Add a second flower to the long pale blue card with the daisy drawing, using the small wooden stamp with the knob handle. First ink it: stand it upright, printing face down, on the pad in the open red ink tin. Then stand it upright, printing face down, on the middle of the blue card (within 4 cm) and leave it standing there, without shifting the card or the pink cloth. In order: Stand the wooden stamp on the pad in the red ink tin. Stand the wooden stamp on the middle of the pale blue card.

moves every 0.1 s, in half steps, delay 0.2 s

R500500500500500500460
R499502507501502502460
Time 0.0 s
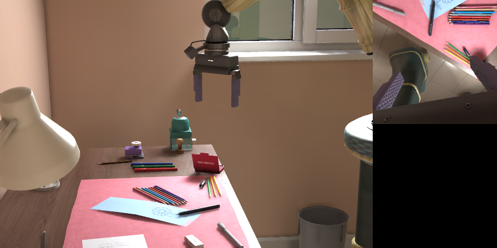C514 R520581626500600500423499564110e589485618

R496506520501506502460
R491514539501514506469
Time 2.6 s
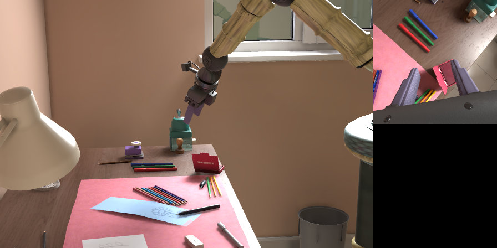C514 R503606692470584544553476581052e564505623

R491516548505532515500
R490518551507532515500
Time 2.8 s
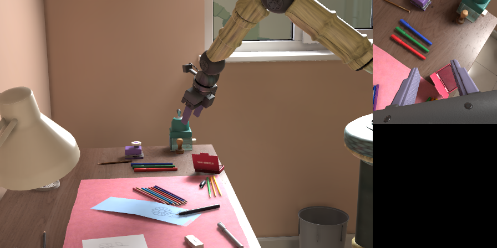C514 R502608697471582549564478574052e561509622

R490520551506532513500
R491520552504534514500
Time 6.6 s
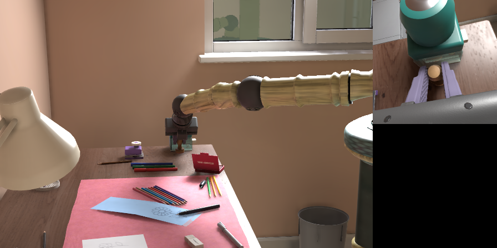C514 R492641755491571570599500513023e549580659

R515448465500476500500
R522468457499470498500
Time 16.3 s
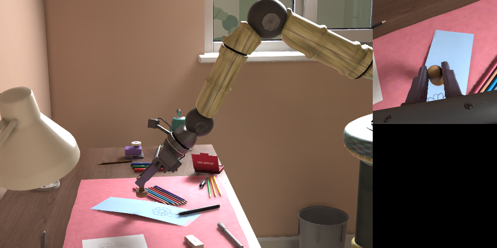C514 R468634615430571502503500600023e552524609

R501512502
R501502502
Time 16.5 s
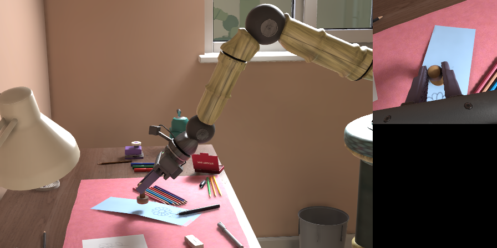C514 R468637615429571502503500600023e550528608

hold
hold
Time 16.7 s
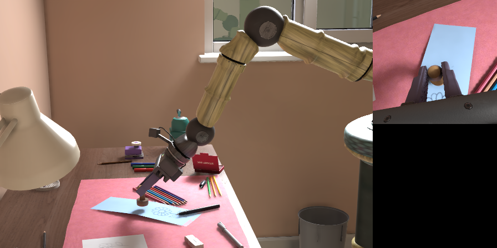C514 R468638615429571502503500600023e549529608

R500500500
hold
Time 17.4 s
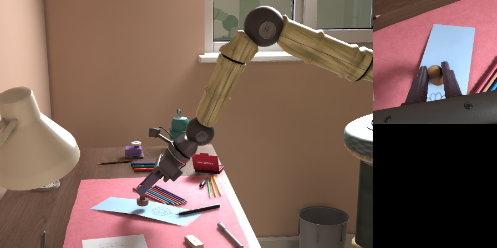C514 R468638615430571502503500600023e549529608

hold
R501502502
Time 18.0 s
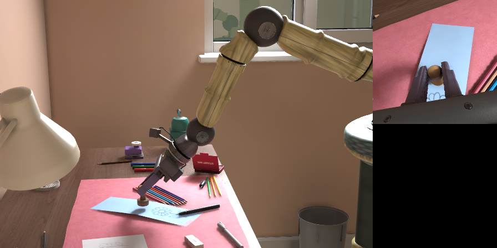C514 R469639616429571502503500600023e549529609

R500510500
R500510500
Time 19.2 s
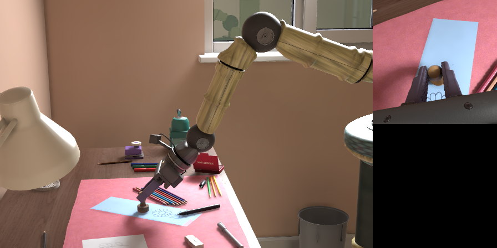C514 R469643615429571502503500600023e548532608

hold
R500500500
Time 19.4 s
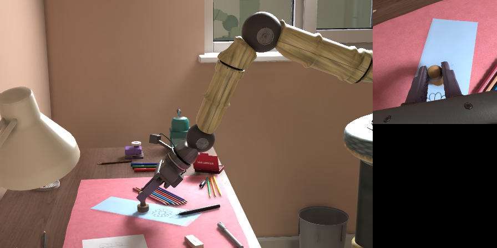C514 R469643615429571502503500600023e548532608

hold
R503498497
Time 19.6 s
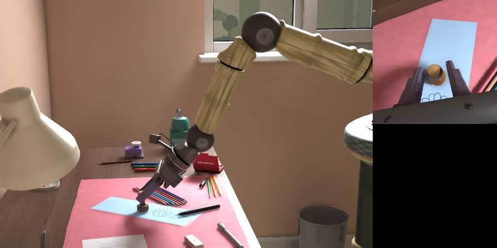C514 R468643616430571502503500600046e548532608

R506490499
R515476504500500500540
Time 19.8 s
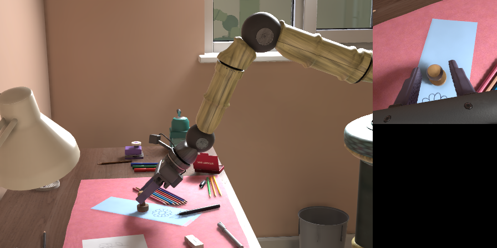C514 R468643615430571502503500600046e548532608

R526458499500500500540
R534440493500498500540
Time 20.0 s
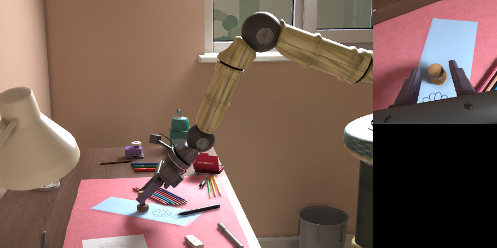C514 R469642616430571503503500600046e548532608

R541426495500498500540
R546422499500500500523
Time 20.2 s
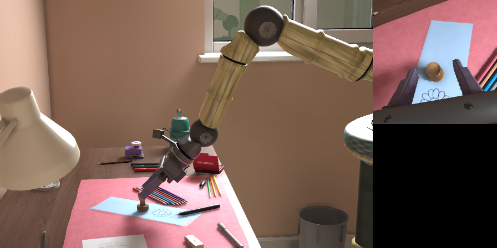C514 R472638616430571503503500600069e550527608

R541428499
R534440498
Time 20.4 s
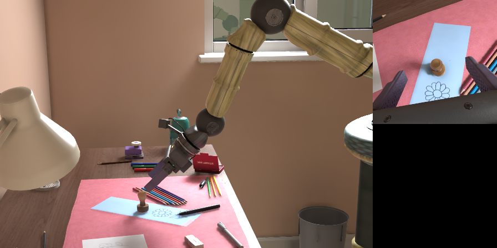C514 R476630615429571502502500600107e554519608

R524460500
R513476501
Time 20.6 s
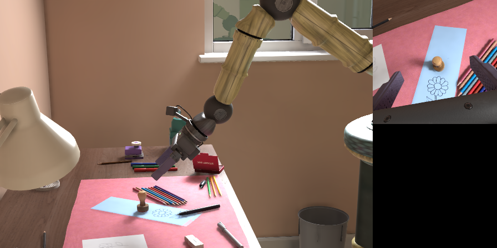C514 R481622615429571502502500600110e560511608

R505488502
hold
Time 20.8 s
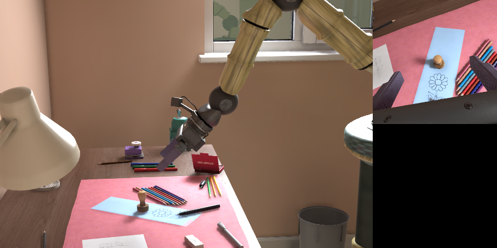C514 R484617615429571502503500600110e563507608

hold
hold
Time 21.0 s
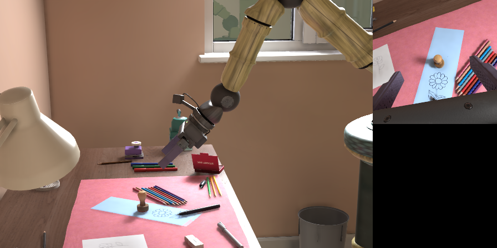C514 R484616615429571502503500600110e564506608

hold
R500500500
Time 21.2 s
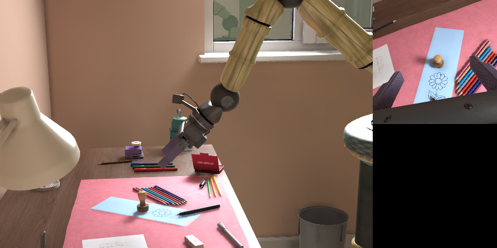C514 R484616615430571502502500600110e564506608

R498500501
hold
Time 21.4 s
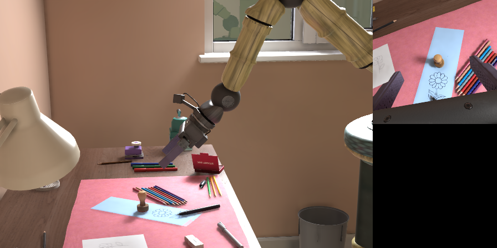C514 R485616615429571502502500600110e565506608

hold
hold
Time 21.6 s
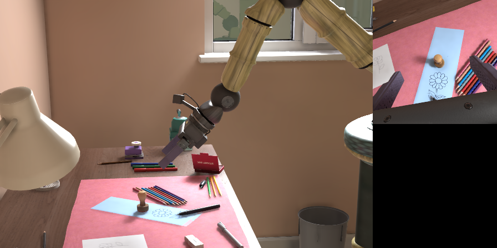C514 R484616615429571502503500600110e565506608

R500500500
hold
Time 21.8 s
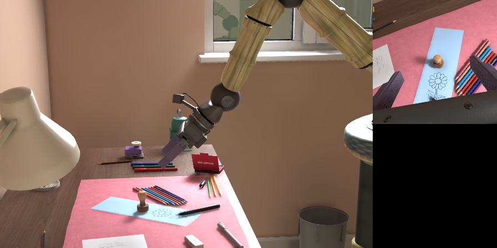C514 R484616615429571502503500600110e564506608

hold
hold
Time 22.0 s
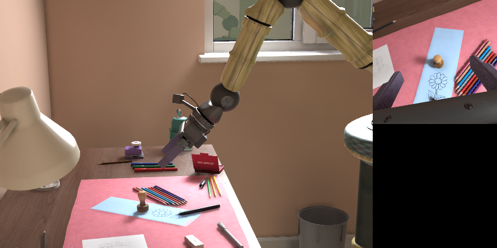C514 R484616615429571502503500600110e564506608

R503498501
hold
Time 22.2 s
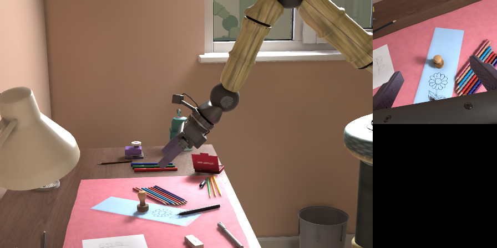C514 R484616615429571502503500600110e564506608

R500500496
hold
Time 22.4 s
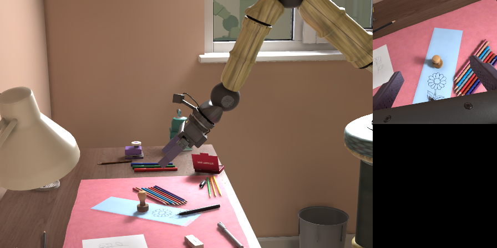C514 R484616616429571502503500600110e564506609

hold
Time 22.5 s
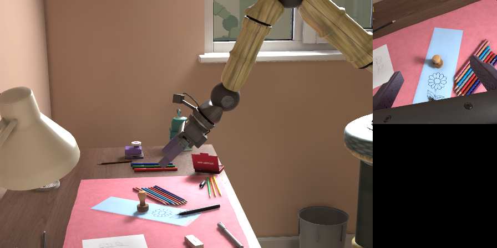C514 R484616616429571502503500600110e564506609

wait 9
R502498504
R499500503
R499500503
hold
hold
R500500500
done
